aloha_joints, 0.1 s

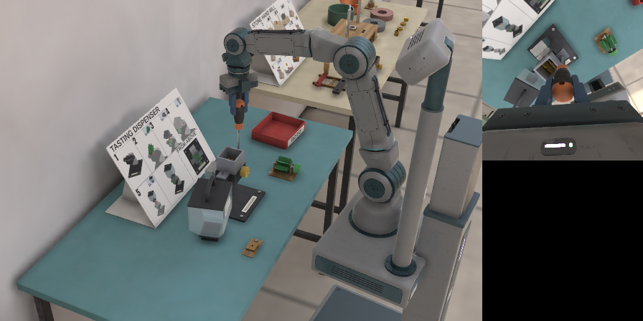R joints 1 14 7 86 1 82 -147, 529 47 1081, -4 4 -100, -46 -89 -2, 31. Torso joints 418. Base. Camera -384 1509 2092, 43 -70 -57, -85 -53 0
[0.025, 0.244, 0.129, 1.505, 0.017, 1.427, -2.571, 0.28, 0.418, 0.000, 0.000, 0.000]

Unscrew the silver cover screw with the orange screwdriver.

[0.025, 0.245, 0.130, 1.497, 0.016, 1.437, -2.575, 0.20, 0.418, 0.000, 0.000, 0.000]
